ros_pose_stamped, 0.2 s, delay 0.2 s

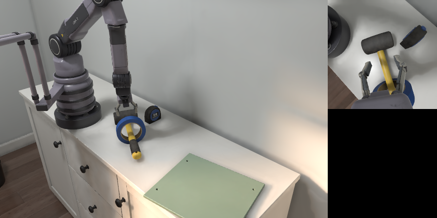R 242 -107 90, -6 46 -89, 97 23 5, 59. Camera 441 -1123 644, -4 88 -47, 100 3 -3
pose: {position: {x: 0.2420, y: -0.1073, z: 0.0902}, orientation: {x: -0.597, y: -0.767, z: -0.166, w: 0.168}}
gripper: {position: 0.0588}

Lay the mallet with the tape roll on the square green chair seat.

pose: {position: {x: 0.2645, y: -0.1782, z: 0.1479}, orientation: {x: -0.608, y: -0.724, z: -0.265, w: 0.190}}
